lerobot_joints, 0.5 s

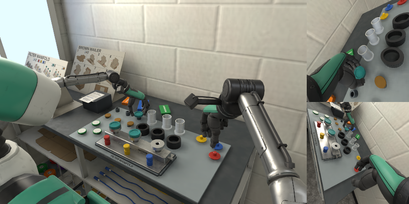R joints 132 74 -103 108 109 -68 -7, 493 -259 186, 1 0 -100, 75 66 0, 34, tips 15 22 124, 24 71 126, 6 72 125, -10 40 66, -22 39 60. L joints 105 38 -99 67 104 -50 -12, 677 172 45, 0 0 -100, -79 62 0, 41, tips 15 -18 125, 21 -74 125, 4 -73 126, -12 -74 122, -28 -78 110. Torso joints 219. Base. Camera -7 -434 564, 71 54 -45, 59 -81 -2
{"right_j1.pos": 131.8, "right_j2.pos": 74.1, "right_j3.pos": -103.0, "right_j4.pos": 107.8, "right_j5.pos": 108.7, "right_j6.pos": -68.1, "right_j7.pos": -7.4, "right_grip.pos": 35, "right_thumb_x.pos": 15.3, "right_thumb_y.pos": 22.3, "right_thumb_z.pos": 124.3, "right_index_x.pos": 23.5, "right_index_y.pos": 71.0, "right_index_z.pos": 125.6, "right_middle_x.pos": 6.1, "right_middle_y.pos": 71.5, "right_middle_z.pos": 124.9, "right_ring_x.pos": -9.7, "right_ring_y.pos": 39.9, "right_ring_z.pos": 66.2, "right_little_x.pos": -21.6, "right_little_y.pos": 38.8, "right_little_z.pos": 59.8, "left_j1.pos": 104.8, "left_j2.pos": 38.1, "left_j3.pos": -99.3, "left_j4.pos": 67.1, "left_j5.pos": 103.9, "left_j6.pos": -50.2, "left_j7.pos": -12.4, "left_grip.pos": 42, "left_thumb_x.pos": 15.2, "left_thumb_y.pos": -17.7, "left_thumb_z.pos": 124.7, "left_index_x.pos": 21.3, "left_index_y.pos": -73.8, "left_index_z.pos": 125.4, "left_middle_x.pos": 3.5, "left_middle_y.pos": -73.0, "left_middle_z.pos": 126.1, "left_ring_x.pos": -12.3, "left_ring_y.pos": -74.0, "left_ring_z.pos": 121.9, "left_little_x.pos": -27.6, "left_little_y.pos": -77.6, "left_little_z.pos": 109.5, "t1.pos": 218.9, "forward.pos": 0.0, "left.pos": 0.0, "turn_left.pos": 0.0}

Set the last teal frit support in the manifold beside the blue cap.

{"right_j1.pos": 131.8, "right_j2.pos": 74.1, "right_j3.pos": -103.0, "right_j4.pos": 107.8, "right_j5.pos": 108.7, "right_j6.pos": -68.1, "right_j7.pos": -7.4, "right_grip.pos": 35, "right_thumb_x.pos": 15.3, "right_thumb_y.pos": 22.5, "right_thumb_z.pos": 124.2, "right_index_x.pos": 23.6, "right_index_y.pos": 70.6, "right_index_z.pos": 125.2, "right_middle_x.pos": 6.0, "right_middle_y.pos": 71.2, "right_middle_z.pos": 124.8, "right_ring_x.pos": -9.6, "right_ring_y.pos": 39.9, "right_ring_z.pos": 65.8, "right_little_x.pos": -21.3, "right_little_y.pos": 39.2, "right_little_z.pos": 59.5, "left_j1.pos": 104.7, "left_j2.pos": 38.0, "left_j3.pos": -99.3, "left_j4.pos": 67.0, "left_j5.pos": 103.9, "left_j6.pos": -50.2, "left_j7.pos": -12.4, "left_grip.pos": 25, "left_thumb_x.pos": 16.1, "left_thumb_y.pos": -27.6, "left_thumb_z.pos": 122.6, "left_index_x.pos": 21.4, "left_index_y.pos": -70.1, "left_index_z.pos": 124.6, "left_middle_x.pos": 3.7, "left_middle_y.pos": -68.8, "left_middle_z.pos": 124.2, "left_ring_x.pos": -12.3, "left_ring_y.pos": -66.4, "left_ring_z.pos": 121.9, "left_little_x.pos": -27.6, "left_little_y.pos": -68.3, "left_little_z.pos": 109.5, "t1.pos": 218.9, "forward.pos": 0.0, "left.pos": 0.1, "turn_left.pos": 0.0}
